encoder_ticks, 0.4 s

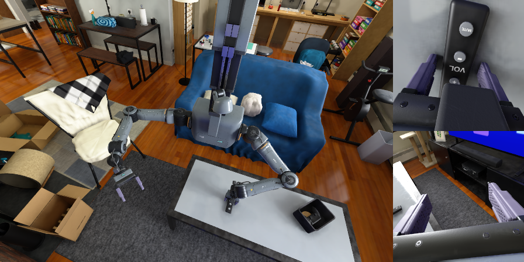R joints 92 80 -92 101 -21 32 -102, 587 -315 405, 55 78 -31, 82 -57 0, 94. L joints 61 56 -97 121 -70 -30 147, 302 249 13, 0 0 -100, -6 -100 0, 70. Torso joints 412. Base. Camera 851 68 1310, -66 -16 -74, -29 96 5
3096,2956,996,3195,1808,2415,891,94,2737,2685,941,3425,1252,1704,3724,70,412,0,0,2048

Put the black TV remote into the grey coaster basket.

3097,2957,997,3194,1806,2416,891,94,2731,2678,940,3415,1260,1701,3717,70,412,0,0,2048
